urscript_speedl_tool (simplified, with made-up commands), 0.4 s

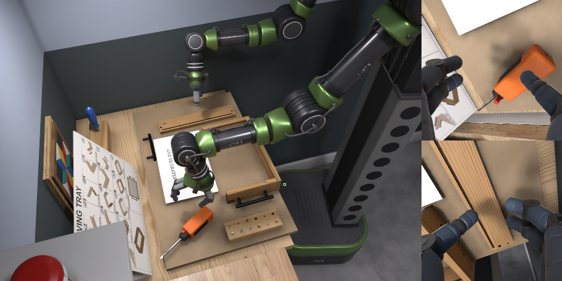R -77 977 1031, 0 100 9, -1 -9 100, 32, tips 0 -25 145, 12 24 147, -12 24 146. L -93 986 577, -31 95 -1, 93 30 -23, 68, tips 0 43 146, 12 -42 147, -12 -42 147. Base. Camera 1951, -2 77 64, 100 3 0

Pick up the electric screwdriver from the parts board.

right: speedl(in_tool([0.000, 0.000, 0.000, 0.00, 0.00, 0.00]), a=5)
right: rq_move(191)
right: set_thumb([0.000, 0.000, 0.000])
right: set_index([0.000, 0.000, 0.000])
right: set_middle([0.000, 0.000, 0.000])
left: speedl(in_tool([-0.046, 0.059, -0.022, -0.05, 0.06, 0.68]), a=5)
left: rq_move(118)
left: set_thumb([0.000, 0.000, 0.000])
left: set_index([0.000, 0.000, 0.000])
left: set_middle([0.000, 0.000, 0.000])
set_base([0.000, 0.000, 0.000])
